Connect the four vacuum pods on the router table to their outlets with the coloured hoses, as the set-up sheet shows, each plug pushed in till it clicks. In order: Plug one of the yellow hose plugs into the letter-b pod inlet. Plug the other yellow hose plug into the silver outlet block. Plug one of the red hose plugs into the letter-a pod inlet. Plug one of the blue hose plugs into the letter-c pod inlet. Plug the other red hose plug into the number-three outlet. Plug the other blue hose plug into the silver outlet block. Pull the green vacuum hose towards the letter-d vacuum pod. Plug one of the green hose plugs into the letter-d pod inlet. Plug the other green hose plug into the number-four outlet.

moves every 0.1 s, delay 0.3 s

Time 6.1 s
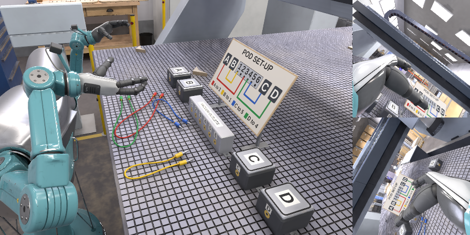C534 R466574417549495587583534455096t515488623i521606624m504606625e436611333 L435580545582491443449535422096t515512623i521394624m504394625e361662566

hold
R499496500 L499497500e506498501
R497488500e500492503 L497489500e517495504
R496480500500500499500e499487505 L496480500500500499500e523487505
R498476500e497484505 L498476500e523481505
R501477500e496484504 L501477500e520479504
R503483500e497487503 L503482500e517483501
R504493500500500501500e498493500 L504491500500500501500e515491498
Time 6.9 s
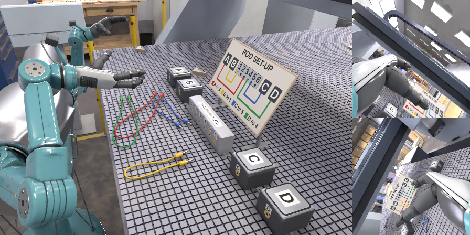C534 R465567417549495587583533455096t515488623i521606624m504606625e436607334 L433574545581491443449536422096t515512623i521394624m504394625e367660568

R503499500e499499500 Le510498498
hold
hold
hold
hold
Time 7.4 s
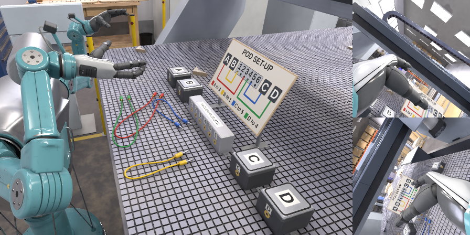C534 R466562417549495587583534455096t515488623i521606624m504606625e435602335 L434568545581491443449535422096t515512623i521394624m504394625e375653568

hold
L501500498500501500500
L502499493499504500500
L502497487498508499500
L502496482496513499500
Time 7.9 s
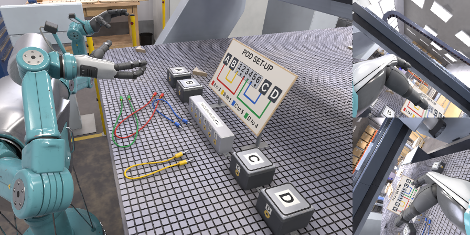C534 R466562417549495587583534455096t515488623i521606624m504606625e435602335 L435568545581491443448535422096t515512623i521394624m504394625e375653568

L502495477494517499500e508500500
L501493472493521499500e511499500
L499492468491524499500e510499500
L495490465489528499500e510498500
L492487464486531500500e511498501
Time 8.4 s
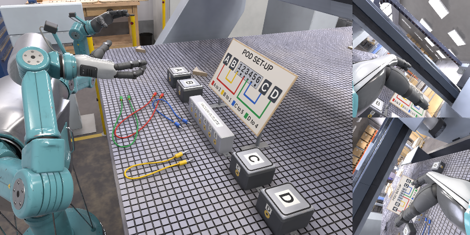C534 R466562417549495587583534455096t515488623i521606624m504606625e435602335 L435566535567486427433531432096t515512623i521394624m504394625e377653568

L488484466484534501500e514496500
L485481470481537503500
L482478475479539506500
L482476482476541508500
L485473490474542511500
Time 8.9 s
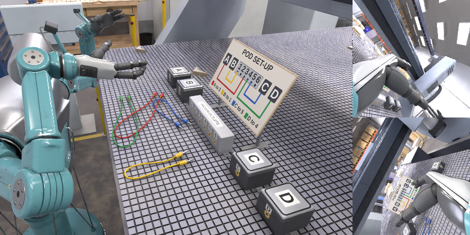C534 R466562417549495587583534455096t515488623i521606624m504606625e435602335 L429559517521466408406519472096t515512623i521394624m504394625e383651568

L491471499472542515500
L499470507470542519500
L509471514469541523500
L522474518468540527500
L536479520468539531500
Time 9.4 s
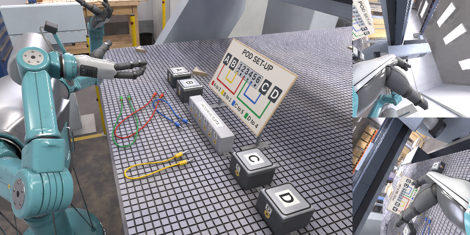C534 R466562417549495587583534455096t515488623i521606624m504606625e435602335 L420543512472426439409501541096t515512623i521394624m504394625e390647569

L549487520468537534500
L560498517468534538500
L569510512469531541500e506486501
L573522506471529543500e507487500
L574535499473526545500e507487500
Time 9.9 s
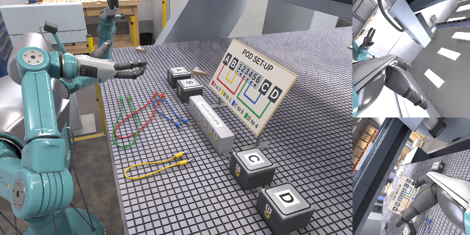C534 R466562417549495587583534455096t515488623i521606624m504606625e435602335 L439531524502400506458505591096t515512623i521394624m504394625e398642568

L569547493474522546500e504486501
L562558488477519547500e503486501
L553566484480515547500e504488500
L544574481485511547500e504487500
L533579479491508546500e505488499
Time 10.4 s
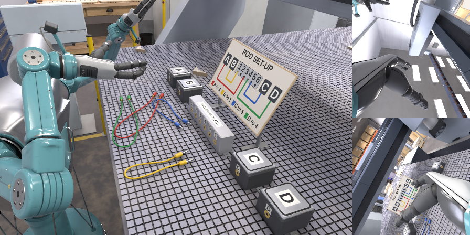C534 R466562417549495587583534455096t515488623i521606624m504606625e435602335 L479550525579446530488534593096t515512623i521394624m504394625e403636568

L521581480496506544500e504489499
L510579483499505542500e504490499
L500574489501504539500e502491500
L492567493502504536500e501491500
L486558495503504533500e503493499
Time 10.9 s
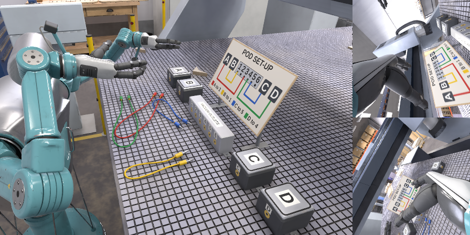C534 R466562417549495587583534455096t515488623i521606624m504606625e435602335 L498593514594527519472536589096t515512623i521394624m504394625e405630567

L482549496503503529500e503495499
L482541498502503525500e502495499
L482532499502503521500e502496499
L484524500502503517500e501498500
L487518500501502512500e500499500
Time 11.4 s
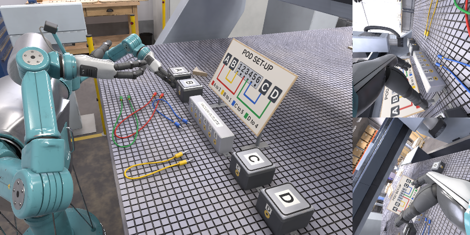C534 R466562417549495587583534455096t515488623i521606624m504606625e435602335 L491627511564575517463511592096t515512623i521394624m504394625e406626567

L492511500501501508500e500498500
L495505500
L498501500500500502500
L500500500
hold
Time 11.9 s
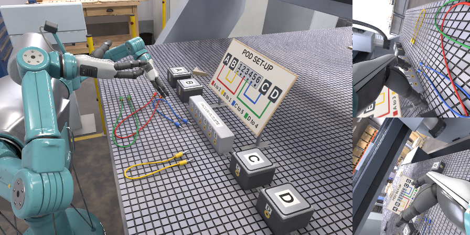C534 R466562417549495587583534455096t515488623i521606624m504606625e435602335 L483637511546587517465500594096t515512623i521394624m504394625e406625567

hold
L500500500
B503499507
B510496522
B519493540
B526491554
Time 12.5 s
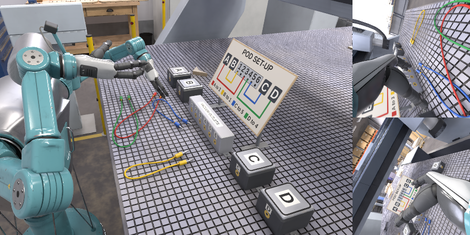C534 R466562417549495587583534455096t515488623i521606624m504606625e435602335 L483637511545588517465500594096t515512623i521394624m504394625e406625567

B529490562
B530490564
B528491560
B523492550
B516494535
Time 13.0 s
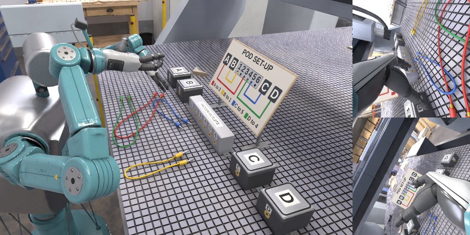C534 R478562432535495594589534469096t515488623i521606624m504606625e460602346 L481638528542588524451500587096t515512623i521394624m504394625e396625571

B508497517
hold
hold
hold
hold
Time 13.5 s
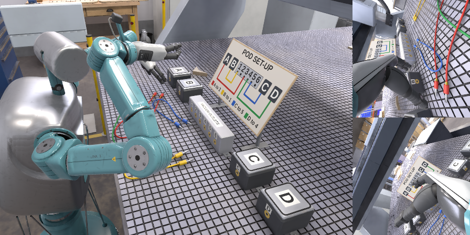C534 R489562450519495598592534483096t515488623i521606624m504606625e485602362 L475638545537588530437500578096t515512623i521394624m504394625e385625573

hold
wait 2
Lm500503500
Li498500500m500520498
Li496500500m500547483
Li495500500m502555459
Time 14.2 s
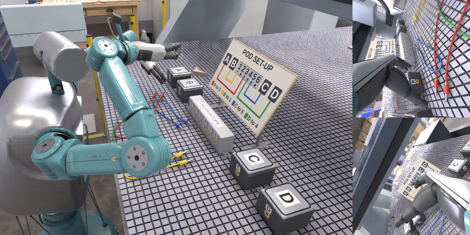C534 R488562450520495598592534483096t515488623i521606624m504606625e484602362 L475637544537588530438500578096t515512623i521394624m504394625e385625573

Lm502538455
Li498500500m502514469
hold
Lm500500496
Lt500499500i500501500
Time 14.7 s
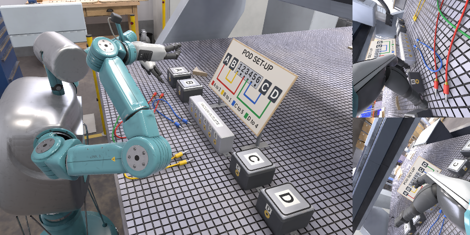C534 R488562450520495598592534483096t515488623i521606624m504606625e484602362 L475637544538588530438500578071t515512623i516396624m506456582e385625573

L503501491t500494501i500507501
L506502478500501500500t500489501i500512501
L510503463500502500500t500486500i500515497
L513504453500502499500t500487496i500514491
L515504447500502499500t499488489i500513483
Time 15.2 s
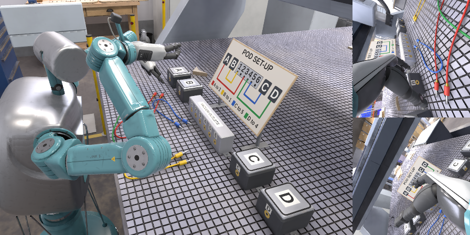C534 R488562450520495598592534483096t515488623i521606624m504606625e484602362 L476638542538588530438500578065t515508624i516400625m506456575e385625573

L516505446500503499500t500488484i500511487
L516505446501503499500t501491487i501510493e543498485
L515506446t501489492i501510498e542495482
L514506446500502499500t501490497i501506499
L514506447500503499500t500496499
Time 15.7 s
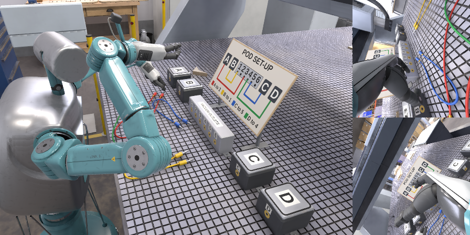C534 R488562450520495598592534483096t515488623i521606624m504606625e484602362 L483640516540587529441500581031t516486611i516424609m506456575e403626569

L515506447500503500500t500497499i501507498m500500498
L515507447500503500500t500502500i500502500m500500499
L515507446500503499500t501498500
L515508447500503499500t500496499i500503499
L515508447500503499500t500501500i500499500m500500501e531497462
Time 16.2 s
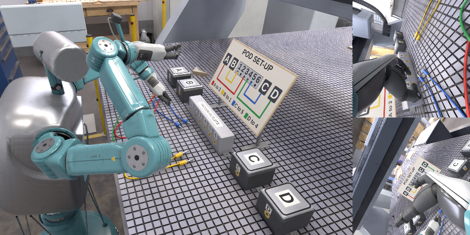C534 R488562450520495598592534483096t515488623i521606624m504606625e484602362 L491643488541587528444499583016t516476606i517434607m506456573e425624557

L515509447t500499500e527497461
L514511448500502499500
L514512448500503499500
L514515448500503499500
L515517449500503498500
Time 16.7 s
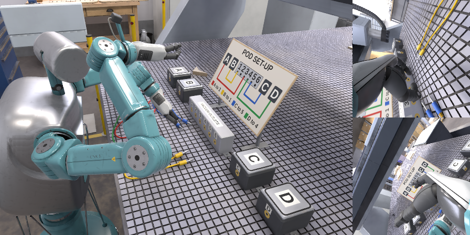C534 R488562450520495598592534483096t515488623i521606624m504606625e484602362 L498648460543586527448499585015t517475606i517433607m506456574e443623536

L511519459e510503467
L507520473499502499500e505497480
L504514488e502496492
L502506496
hold
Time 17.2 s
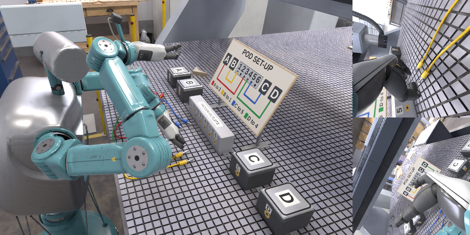C534 R488562450520495598592534483096t515488623i521606624m504606625e484602362 L505656435545585526451499587014t517474606i517433607m506456574e452625514

hold
hold
L499506504500504500500
L498512507500507500500
L497516507500507500500
L498516504500506500500
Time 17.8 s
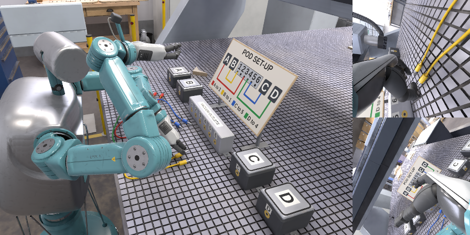C534 R488562450520495598592534483096t515488623i521606624m504606625e484602362 L505659433546585525452500588014t517474606i517433607m506456574e452624512

L499513501500504500500
L500509500
L501507499
L501507498
L501506498
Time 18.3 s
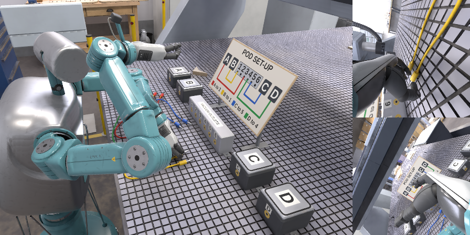C534 R488562450520495598592534483096t515488623i521606624m504606625e484602362 L505666435548585520461500592014t517474606i517433607m506456574e451629517

L500505499
hold
hold
hold
L501500499t500499500i500501500
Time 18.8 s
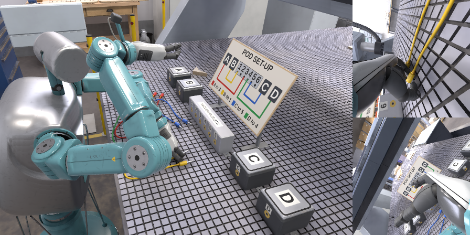C534 R488562450520495598592534483096t515488623i521606624m504606625e484602362 L505669435548585520461500592014t517474606i517433607m506456574e451631516

L501501499t501495500i501504500
hold
L500500499i500505500
Lt500498500i500504500
Li500504500
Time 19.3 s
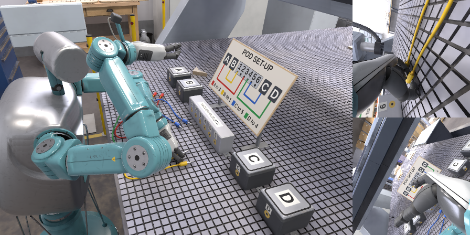C534 R488562450520495598592534483096t515488623i521606624m504606625e484602362 L505669435548585520462500592011t517471606i518435607m506456574e451631516

L501500499t500498500i501505500
L501499499t500497500i500502500
L500494499t500498499i500503499
L500488500t501489494i502510494m500500497
L500480500t502486492i503513492
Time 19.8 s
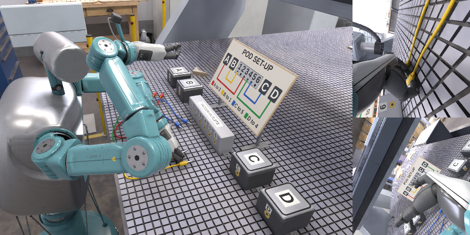C534 R488562450520495598592534483096t515488623i521606624m504606625e484602362 L505669434548585520462500592005t518468606i518440608m506456574e451631515

L500475500t501491496i502509495m500500497
L500475500i501509496m500500497
L500480500m500500497
L500488500m500500497
hold
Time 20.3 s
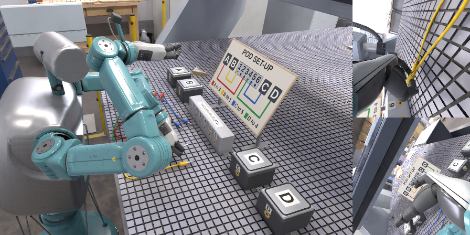C534 R488562450520495598592534483096t515488623i521606624m504606625e484602362 L505660434548585520462500592002t517466605i520441607m506456571e451627515

Lm500500497
hold
Lt502492496m500500497
hold
L499499507m500499498e498496507
L497497519500501501500
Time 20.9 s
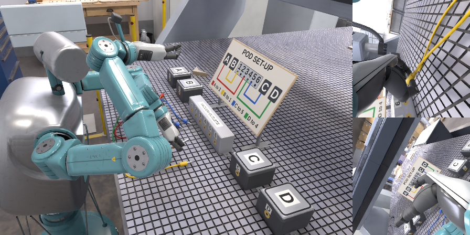C534 R488562450520495598592534483096t515488623i521606624m504606625e484602362 L505656434548585520462500592002t517466606i519441607m506456565e451624515

L495495533499501502500
L493495545499501503500
L492496551499501503500t501491496i501510495
L490497553499501504500t502488495i502512493
L490499553499501504500t502486493i502514492
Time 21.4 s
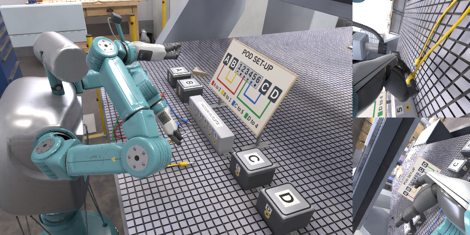C534 R488562450520495598592534483096t515488623i521606624m504606625e484602362 L504655444547586519462500593003t518466605i519441607m506455563e449623522

L490500553499501504500t502484492i502516490e471502541
L490500553499500504500t503483490i501518488
L490500553499500504500t503481489i503519487
L490502552499501504500i504518488
L490502552499501504500
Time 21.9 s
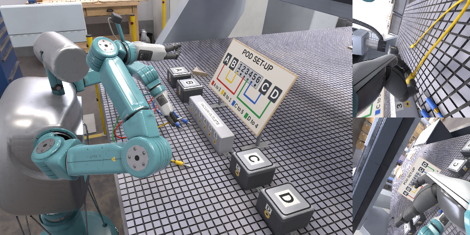C534 R488562450520495598592534483096t515488623i521606624m504606625e484602362 L499654471542589516464500593002t518466605i519442607m506455563e437625545

L490503553499501504500t502482490i504517489m500500499
L491503553499501504500t502486493i503514492
L492504553499501504500t501490495i502511494m500499499e470502518
L492505552499501504500t501492497i502509496e472501515
L494506553499500503500e475502512
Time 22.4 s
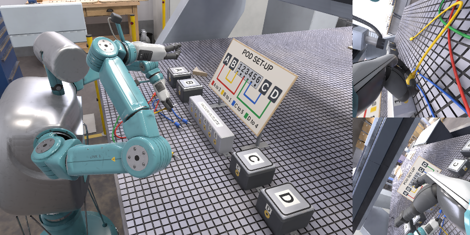C534 R488562450520495598592534483096t515488623i521606624m504606625e484602362 L493655499537592513466500594002t518465605i518442607m506455563e420628560

L495507553499500504500i502509495e480503508
L498510552499501504500e486503505
L502512551499501504500
L506514543
L509512528500500502500
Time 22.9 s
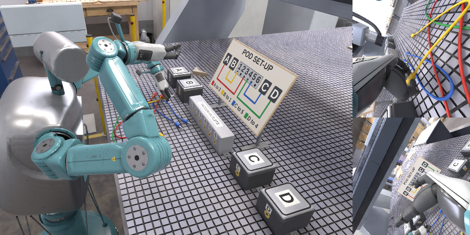C534 R488562450520495598592534483096t515488623i521606624m504606625e484602362 L490658526531595510467500594003t518466606i519441608m506454562e406630568

L508508514t502489494i502511493m500501501
L505504505t501487493i502513492
Lt501491496i501509495
hold
hold
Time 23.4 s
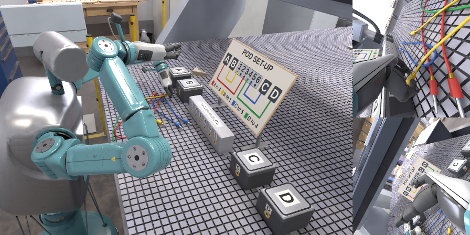C534 R488562450520495598592534483096t515488623i521606624m504606625e484602362 L493664542528596509468500595003t519466606i520442607m506455562e407632568

hold
hold
hold
L502499501500504502500
L504499502499506504500
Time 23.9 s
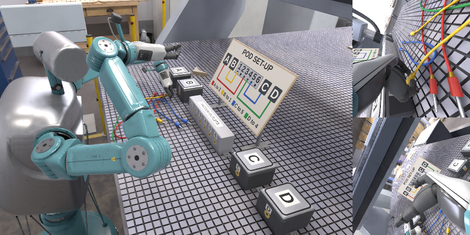C534 R488562450520495598592534483096t515488623i521606624m504606625e484602362 L494664542528596509468500595003t518466606i518441607m506455563e407632567

L506499501499505503500
L506499502
L505499502
L505500502
L505500501
